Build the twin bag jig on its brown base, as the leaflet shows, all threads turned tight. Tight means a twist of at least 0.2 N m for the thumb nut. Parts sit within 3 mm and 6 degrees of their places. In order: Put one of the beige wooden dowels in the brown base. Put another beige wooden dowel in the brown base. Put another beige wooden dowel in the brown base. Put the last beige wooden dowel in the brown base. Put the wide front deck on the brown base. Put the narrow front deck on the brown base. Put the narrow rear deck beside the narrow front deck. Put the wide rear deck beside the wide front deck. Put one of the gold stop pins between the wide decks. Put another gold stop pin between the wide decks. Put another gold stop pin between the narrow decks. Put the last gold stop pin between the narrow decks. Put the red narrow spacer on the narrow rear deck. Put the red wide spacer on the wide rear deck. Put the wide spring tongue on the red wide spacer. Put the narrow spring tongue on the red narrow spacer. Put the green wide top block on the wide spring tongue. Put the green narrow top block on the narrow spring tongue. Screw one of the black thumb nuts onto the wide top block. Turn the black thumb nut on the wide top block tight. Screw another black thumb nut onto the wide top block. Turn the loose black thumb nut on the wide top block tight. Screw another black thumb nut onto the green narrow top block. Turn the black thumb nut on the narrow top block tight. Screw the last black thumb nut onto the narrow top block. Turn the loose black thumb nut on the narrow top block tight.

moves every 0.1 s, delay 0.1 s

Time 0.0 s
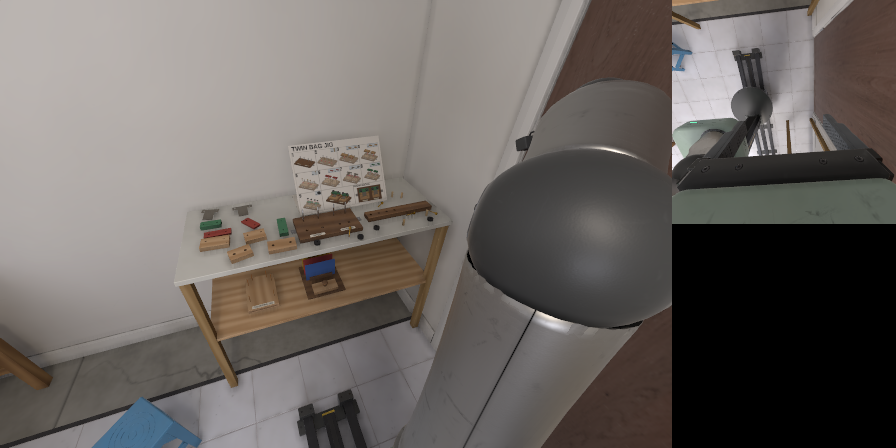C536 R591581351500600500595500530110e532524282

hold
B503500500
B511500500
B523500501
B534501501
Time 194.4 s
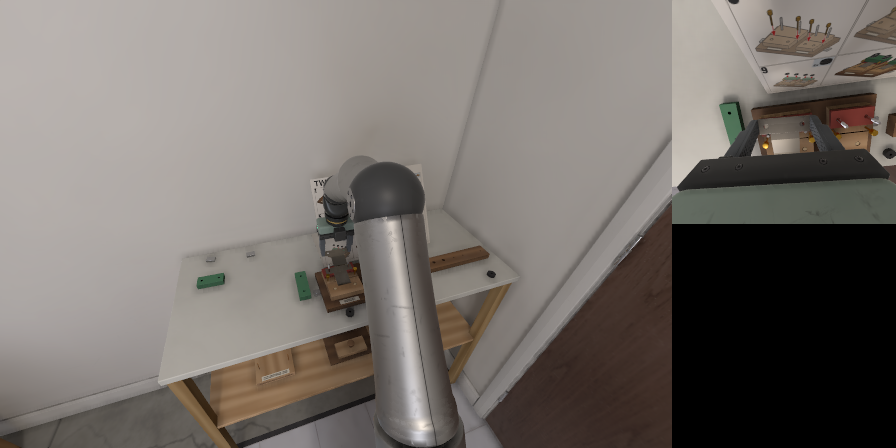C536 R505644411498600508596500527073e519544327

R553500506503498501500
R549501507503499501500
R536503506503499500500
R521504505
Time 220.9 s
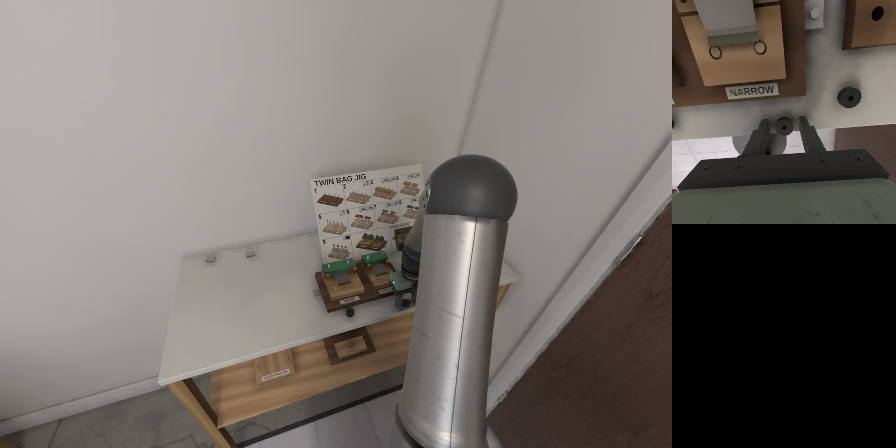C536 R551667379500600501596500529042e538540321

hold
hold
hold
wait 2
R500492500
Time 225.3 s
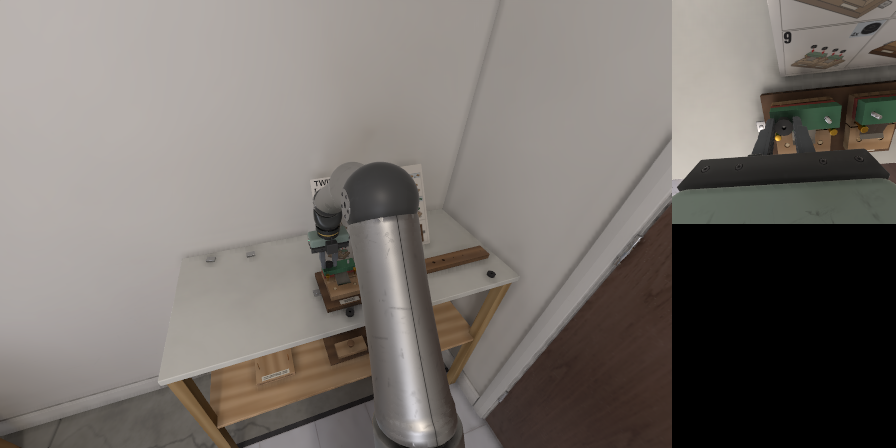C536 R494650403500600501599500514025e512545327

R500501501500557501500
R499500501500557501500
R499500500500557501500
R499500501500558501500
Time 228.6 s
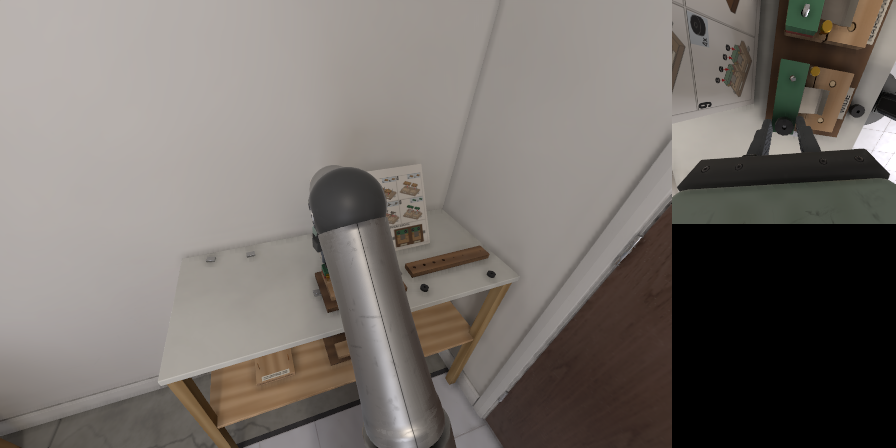C536 R494650403500600501577501437034e505545325

R500500500500444499500
R500500500500444499500
R500500500500444500500
R500500500500444500500
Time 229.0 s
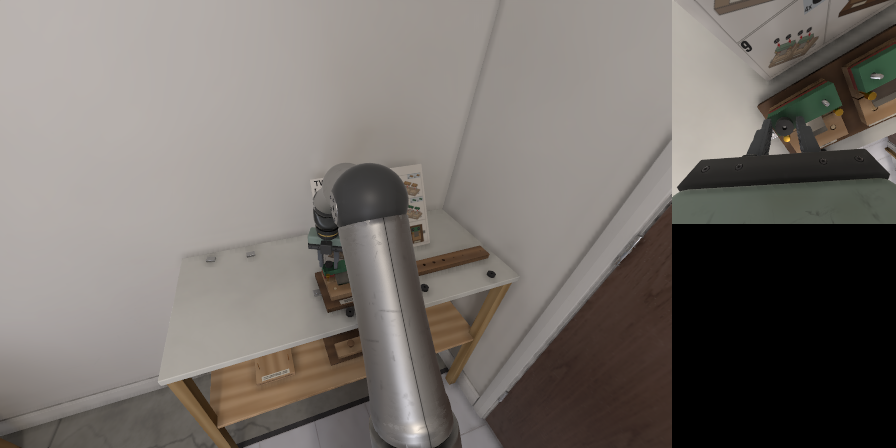C536 R494650403500600501600500508034e512545327

R500500500500444500500
R500500500500444500500
R500500500500444499500
R499500500500444499500
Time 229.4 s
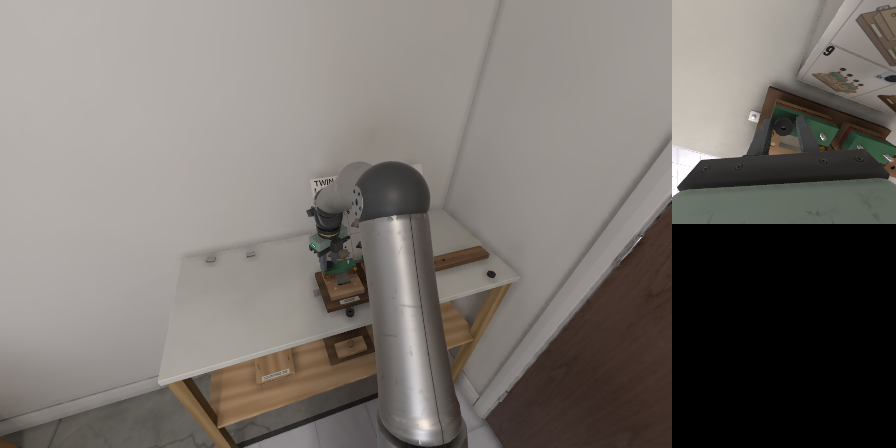C536 R494650403499600501558500581034e519546329

R500500500500444500500
R501500500500444500500
R500500499501444500500
R499500500501444500500
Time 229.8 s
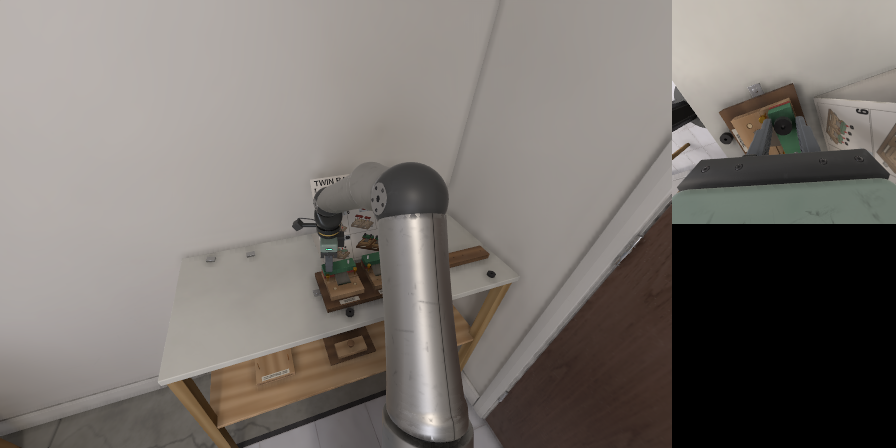C536 R494650403499600501465499594034e526547330

R500501500500443500500
R500501500500444499500
R501500500500444499500
R500500500500444500500
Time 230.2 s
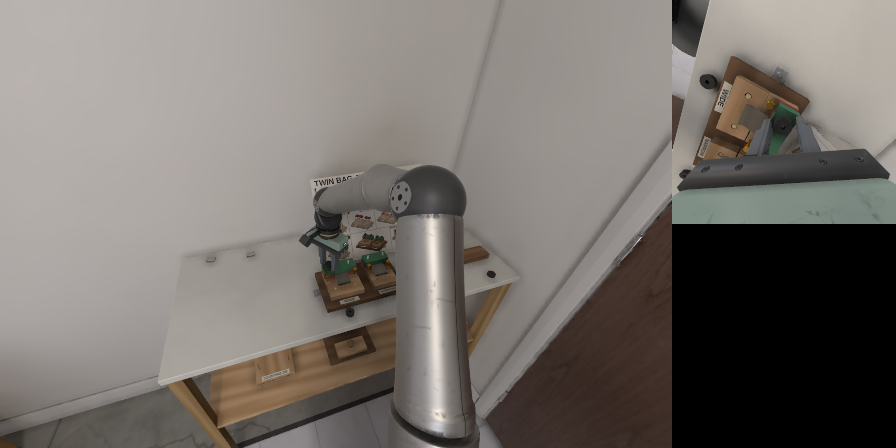C536 R494650403500600500405500533034e533549333

R500500500500448500500
R500500499500468500500
R500500500500490500488
hold
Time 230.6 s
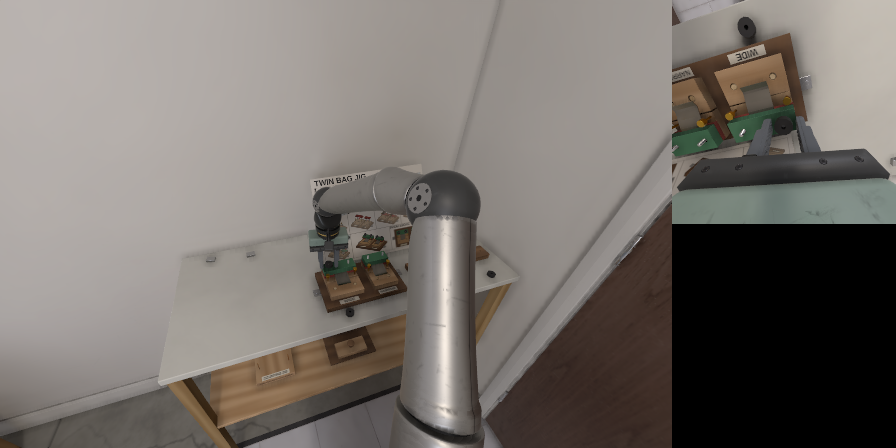C536 R494650402500600500401500483033e538551334

hold
R500500500500500500495
R500500500500504500500
R500500500500524500500
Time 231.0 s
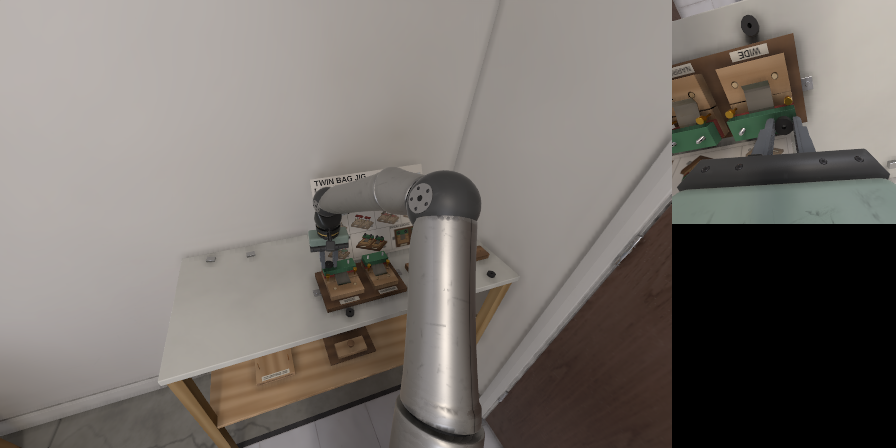C536 R494650402500600500401500485025e537551334

R499500500500546501500
R499500500500555501500
R499500500500556500500
R499500500500556500500
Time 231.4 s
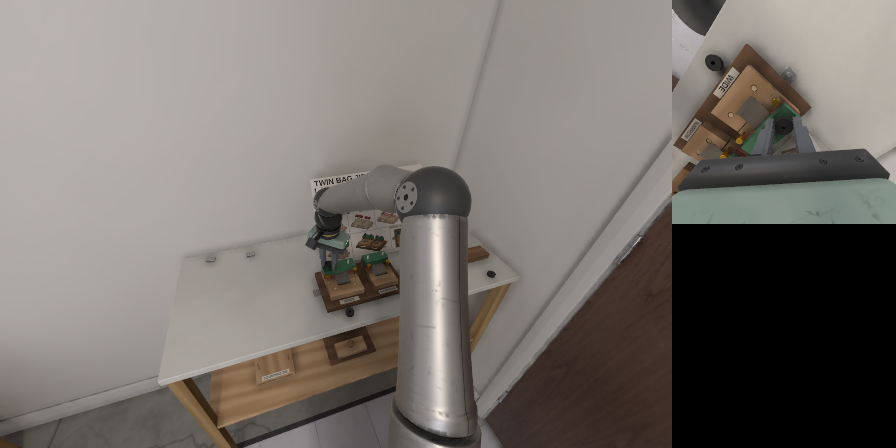C536 R494650403500600501420499559025e531548332

R499500500500556501500
R499500500500556501500
R499500501500556500500
R499500501499556500500
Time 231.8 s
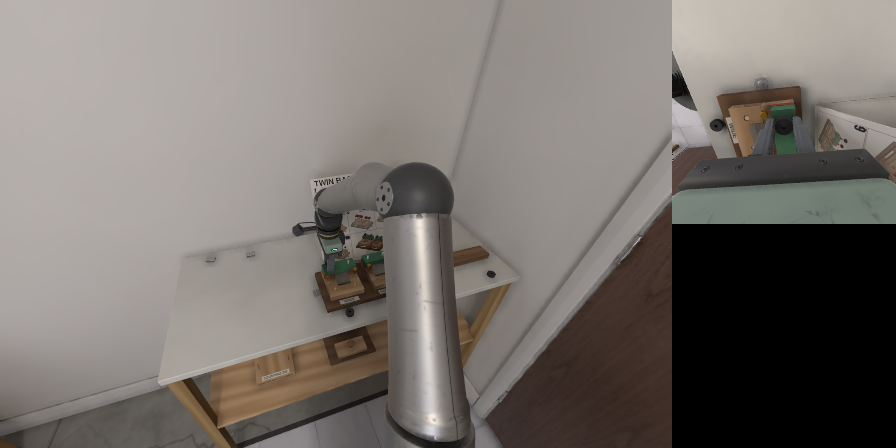C536 R494650402500600501493499600025e523546330

R499500501500556501500
R499500501500557501500
R499500501500556501500
R499500501500556500500
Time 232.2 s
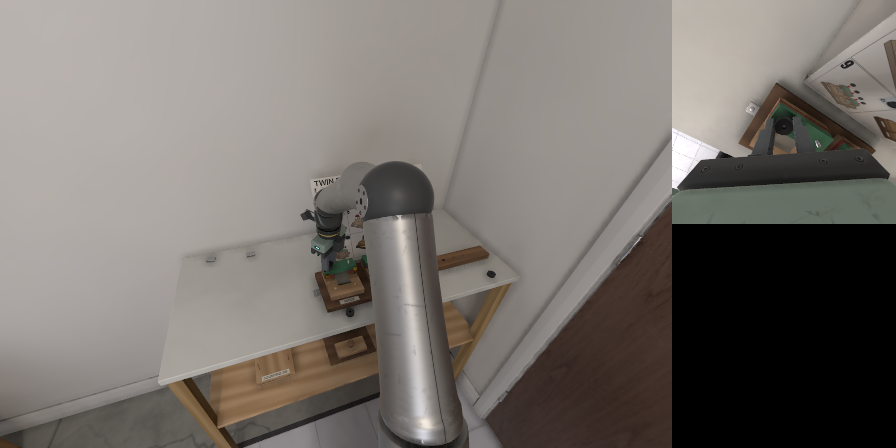C536 R494650402499600501572500569025e516545328

R500500501500557500500
R500500500500556500500
R500500499500556501500
R500500499500556501500
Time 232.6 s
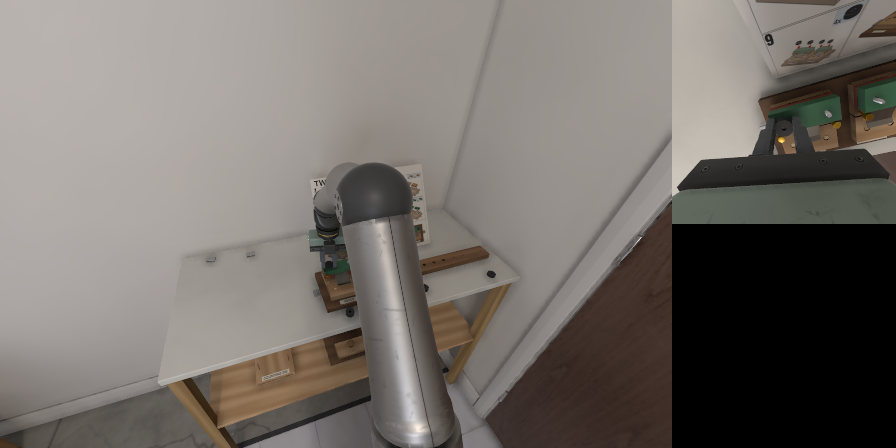C536 R494650403500600502599500489024e509545326

R499500499499556501500
R499500499499556501500
R499500499500556501500
R499500500500556501500e487502498
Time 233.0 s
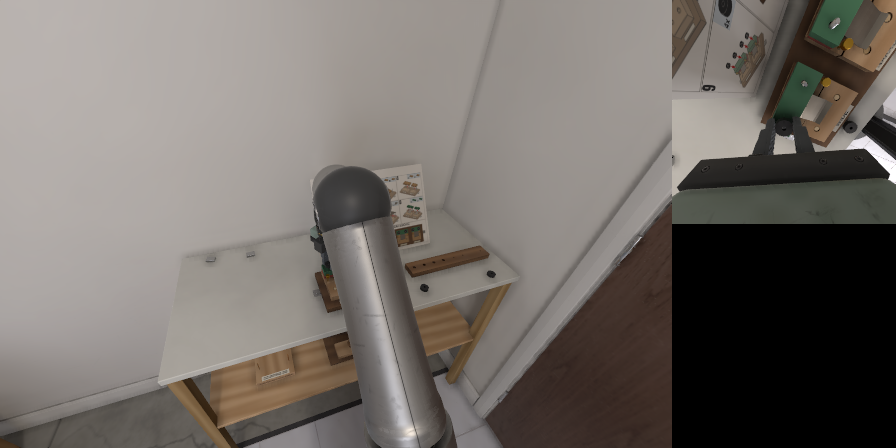C536 R494650403500600501556501417024e502546324

R498500500500556501500
R498500500500556501500
R498500500500556501500
R498500501500556501500
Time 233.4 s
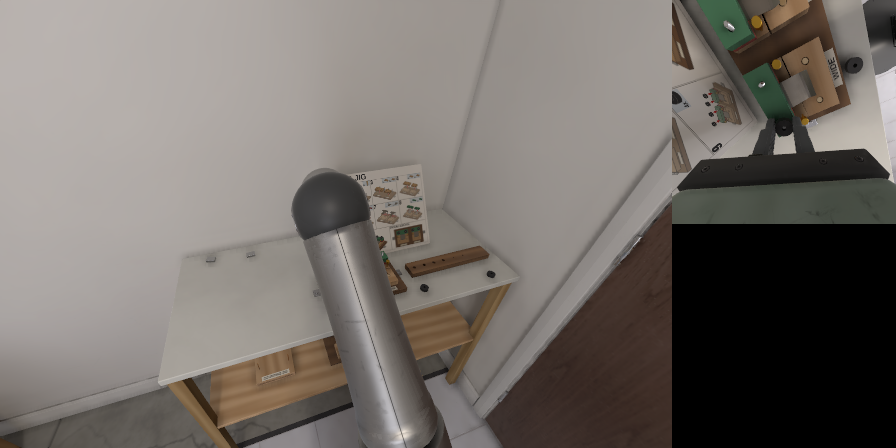C536 R494651402500600501472501404024e495547323

R498500501500556500500
R498500502500556500500
R498500502500552501500
R499500502501532500500
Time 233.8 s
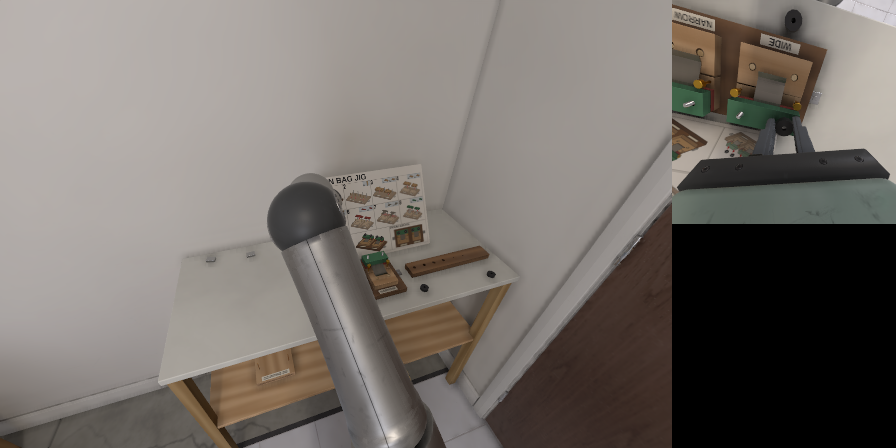C536 R494651402500600500407500462024e488550323

R499500502501511500500
hold
hold
R500500500500500500500
hold
